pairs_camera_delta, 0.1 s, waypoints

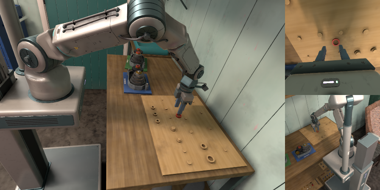R 186 69 811, -16 79 60, 12 61 -78, 43. Base. Camera 1341, 15 -79 -59

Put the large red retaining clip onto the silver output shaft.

position x=+6 y=+16 z=-1 rotation rx=-0.2 ry=+0.2 rz=-0.1 | base forward=+0 left=+0 turn_left=+0.0
